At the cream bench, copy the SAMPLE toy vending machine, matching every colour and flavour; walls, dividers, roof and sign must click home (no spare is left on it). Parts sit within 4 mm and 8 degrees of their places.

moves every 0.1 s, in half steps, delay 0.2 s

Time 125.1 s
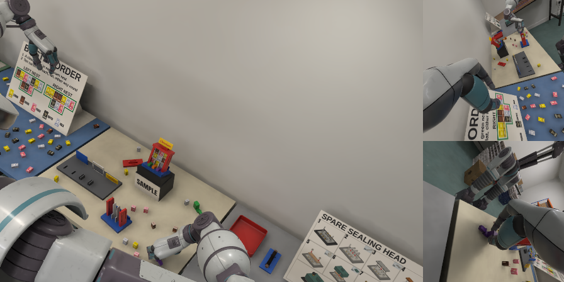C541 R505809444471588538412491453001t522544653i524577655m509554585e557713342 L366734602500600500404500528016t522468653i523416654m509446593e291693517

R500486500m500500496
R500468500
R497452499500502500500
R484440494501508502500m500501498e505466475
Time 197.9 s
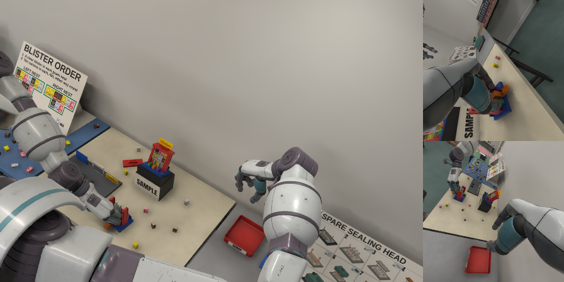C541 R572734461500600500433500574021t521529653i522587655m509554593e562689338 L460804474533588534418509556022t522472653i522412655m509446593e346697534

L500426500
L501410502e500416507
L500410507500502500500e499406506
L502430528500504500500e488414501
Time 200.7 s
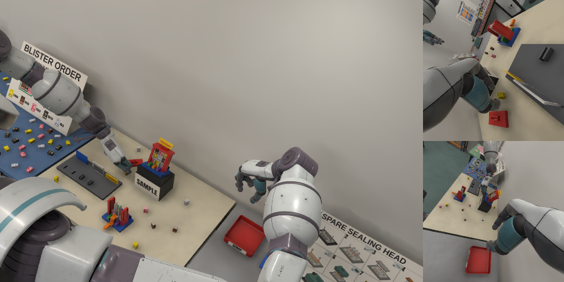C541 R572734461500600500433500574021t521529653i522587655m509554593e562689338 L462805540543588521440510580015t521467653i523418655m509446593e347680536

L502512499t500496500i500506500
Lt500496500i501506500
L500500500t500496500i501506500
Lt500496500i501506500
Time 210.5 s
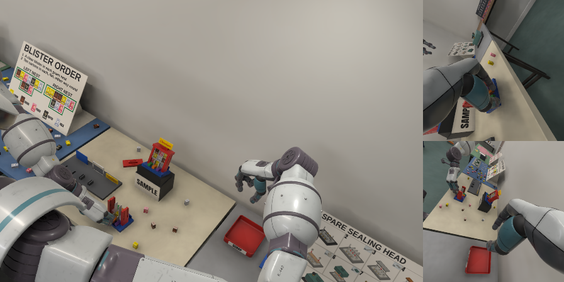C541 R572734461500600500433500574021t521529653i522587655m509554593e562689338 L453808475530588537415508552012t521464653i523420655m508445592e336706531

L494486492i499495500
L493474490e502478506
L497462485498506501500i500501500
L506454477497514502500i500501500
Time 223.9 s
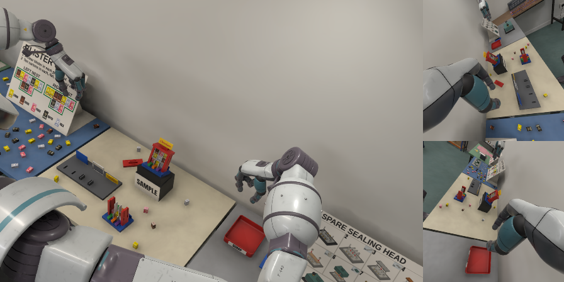C541 R572734461500600500433500574021t521529653i522587655m509554593e562689338 L404734563500600500404500529016t522468653i523416655m509446593e288660515

L513496498500500493500
L521494495499502488500
L529492493500504486500
L538488491501504480500
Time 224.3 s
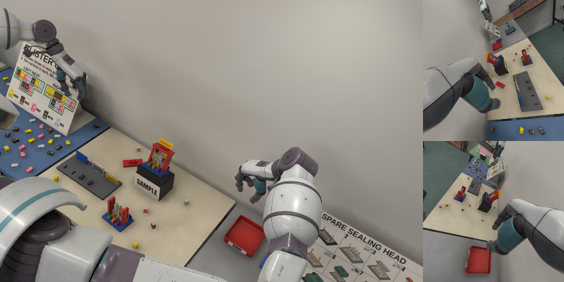C541 R572734461500600500433500574021t521529653i522587655m509554593e562689338 L407733563505600500405504529016t522468653i523416655m509446593e288661515

L546484493502502474500e501506502
L550478495501500470500e501506502
L555474496502500467500e501508502
L559470498505498465500e501510502
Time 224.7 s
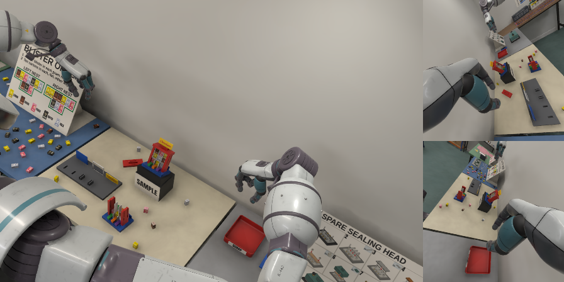C541 R572734461500600500433500574021t521529653i522587655m509554593e562689338 L417730561521598501407520531016t522468653i523416655m509446593e289662515

L560466503506494462500e498514501
L559464508506490462500e498518501
L557464517506486462500e498518501
L554458526509482463500e498518501
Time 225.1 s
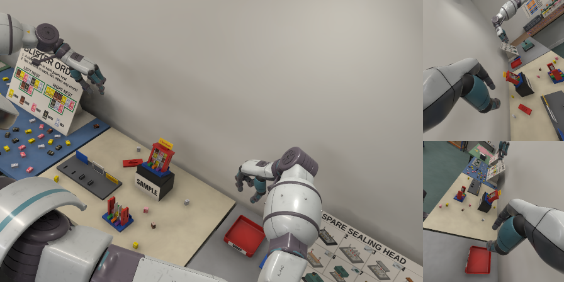C541 R572735461500600500433500574021t521529653i522587655m509554593e562690338 L430723562545589506414541529016t522468653i523416655m509446593e289665516

L546466532508476466500e498522501
L539472539507472471500e498524501
L530476547508468476500e497522499
L518492551507464481500e498526501
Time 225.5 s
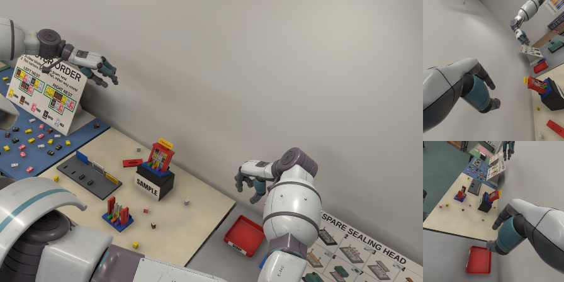C541 R572734461500600501433500574021t521529653i522587655m509554593e562689337 L441714570562576519422559519016t522468653i523416655m509446593e289668517

L507504553505462489500e497526499
L497518553502462496500e497528499
L488528549501462504500
L476554540497464514500e497528499
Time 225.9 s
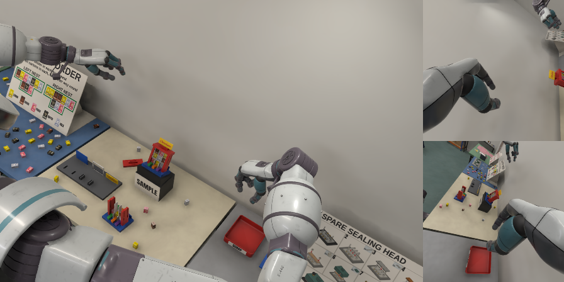C541 R572734461500600501433500574021t521529653i522587655m509554593e562689337 L443713582561570537424565500016t522468653i523416655m509446593e290671517

L470560530493466519500e493530497
L462568519488470525500e496528498
L455562509485476527500e492522496
L448546502484480526500e486518490
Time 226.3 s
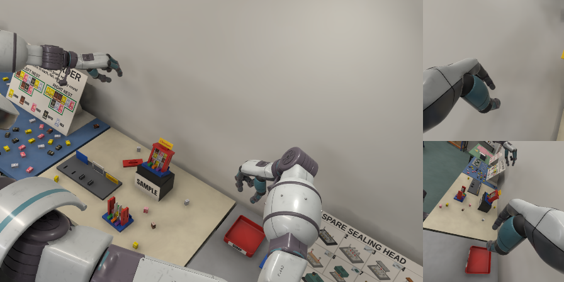C541 R572734461500600500433500574021t521529653i522587655m509554593e562689338 L437727589541579545419554478016t522468653i523416655m509446593e289676517

L443528495481484522500e481514486
L444516485480488521500e477510484
L445516477479494522500e481510486
L451516470477498520500e481508486
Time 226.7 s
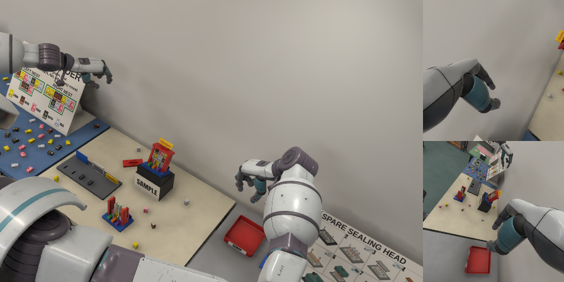C541 R572734461500600501433500574021t521529653i522587655m509554593e562689338 L424734588522590537415537462016t522468653i523416655m509446593e286680514

L456510464478502517500e481504486
L459508460477504516500e481504486
L461504456478508515500e484506487
L468498456480510513500e485502488
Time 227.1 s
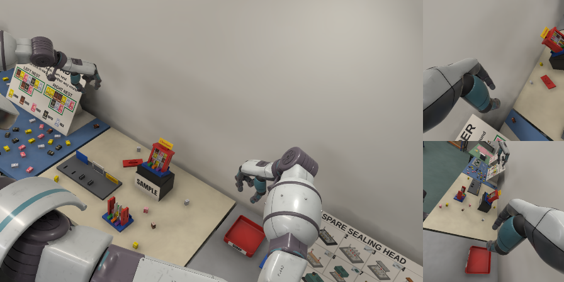C541 R572735461500600500433500574021t521529653i522587655m509554593e562690338 L414738579510597522411519458016t522468653i523416655m509446593e281681511

L471500457481510511500e489502491
L476500461482510510500e490502492
L479494466486510507500e493502493
L481494469487510506500
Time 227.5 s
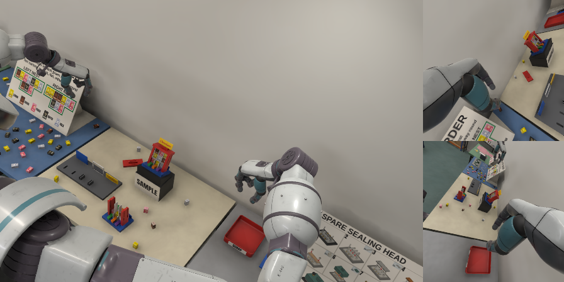C541 R572734461500600500433500574021t521529653i522587655m509554593e562689338 L407738570504600509407507463016t522468653i523416655m509446593e278682508

L485494474489508505500
L489496481491506504500
L494498487494504502500
L498498494
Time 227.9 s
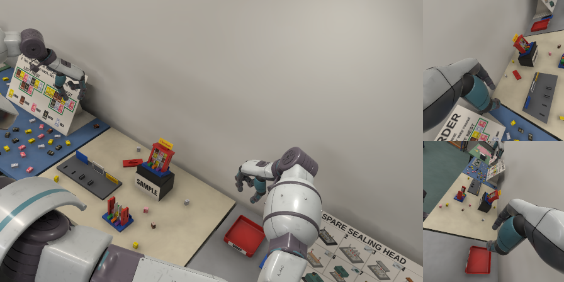C541 R572734461500600500433500574021t521529653i522587655m509554593e562689338 L404737563500600501405501469016t522468653i523416655m509446593e277682507

hold
hold
hold
R493512507t500501500i500498500
R484526518500502500500
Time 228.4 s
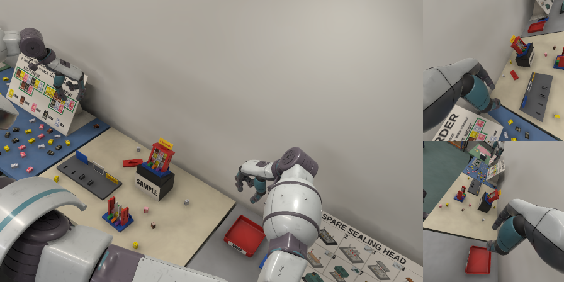C541 R572734461500600500433500574021t521529653i522587655m509554593e562689338 L403736563500600500405500469016t522468653i523416655m509446593e277682507

R469548536500504500500
R459566550501506502500
R448582559501506502500
R441590566504506502500e501534540
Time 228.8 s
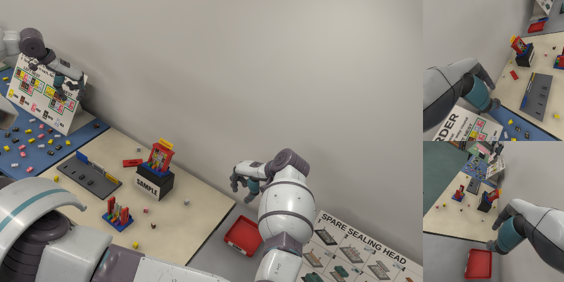C541 R566743467499600500435499576019t521530653i522585655m509554593e562693342 L403736563500600500405500469016t522468653i523416655m509446593e277682507

R438592569504506502500
R440594568503508501500
R440594568504508499500
R438594569506508501500
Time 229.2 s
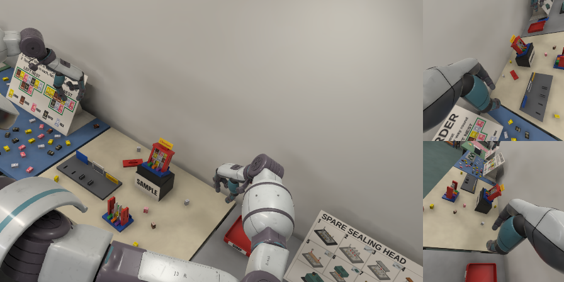C541 R553763481498600501439498579019t521530653i522585655m509554593e562701352 L403736563500600500405500469016t522468653i523416655m509446593e277682507

R438594569504506502500e490546557
R440594568503506501500e487546559
R442592568504508499500e483548560
R444590564504508499500e479550558
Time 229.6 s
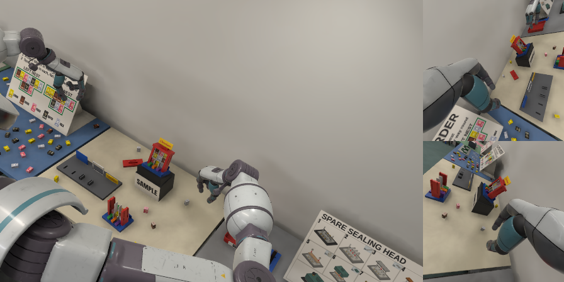C541 R540783496497600502443496582019t521530653i522585655m509554593e559712364 L403736563500600500405500469016t522468653i523416655m509446593e277682507

R453580551503506501500e480544550
R464566539503504501500e483536538
R480544523
R490526510
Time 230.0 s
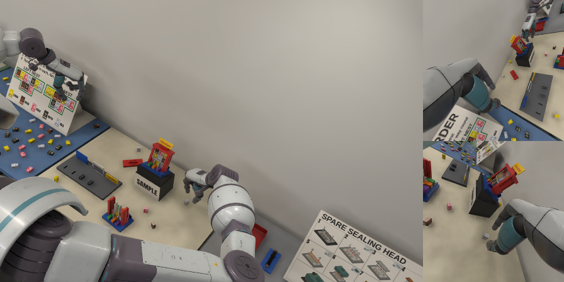C541 R530799507496600504446495584019t521530653i522585655m509554593e555721375 L403737563500600500405500469016t522468653i523416655m509446593e277682507

hold
R500504500
hold
hold
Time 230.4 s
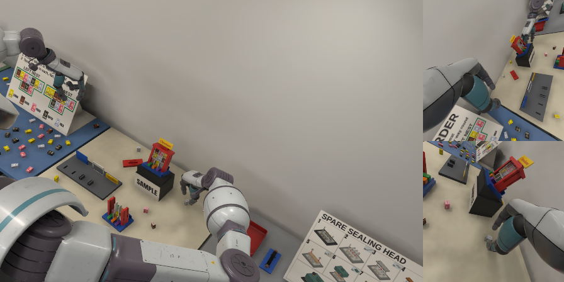C541 R529803508496600505447494584019t521530653i522585655m509554593e554723376 L403736563500600500405500469016t522468653i523416655m509446593e277682507

hold
hold
R500502500t500501500i500496500
R501506502500502500500t500505500i501493500
R501514502i501493500
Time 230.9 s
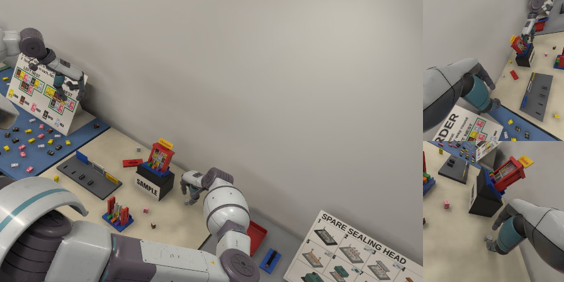C541 R529803508496600505447494584018t521530653i522585655m509554593e554723376 L403736563500600500405500469016t522468653i523416655m509446593e277682507

R501522502t500505500i501493500
R500524500t500504500i501493500
R500520500t500504500i501493500
R500512500t500504500i501493500
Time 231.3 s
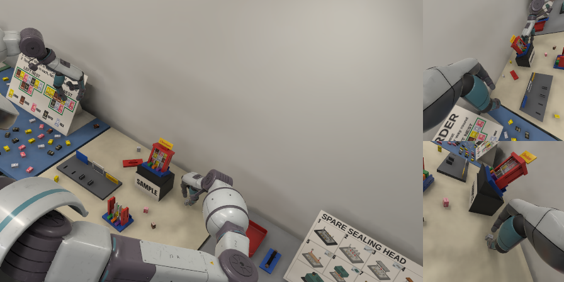C541 R529807509496600505447494585008t522536653i524576655m509554593e553725377 L403736563500600500405500469016t522468653i523416655m509446593e277682507

Rt500504500i501493500
Rt500505500i501493500
Rt500501500i500496499
Rt500504499i501494498m500500498
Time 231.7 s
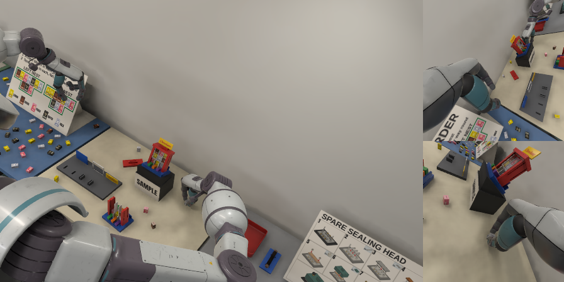C541 R529808509496600505447494585001t522540654i525569656m509554593e553726377 L403736563500600500405500469016t522468653i523416655m509446593e276682507

Rt501507498i501494498m500499496
Ri501497498
Rt501508498m500500496 L500500500
Rm500500496
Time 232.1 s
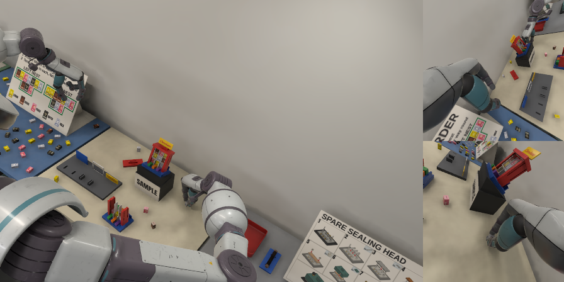C541 R529808509496600505447494585001t521538654i525565655m509553589e553725377 L403736563500600500405500469016t522468653i523416655m509446593e276682507

R500496500
R500488500m500500496
R497468499502498499500
R491452497500492500500
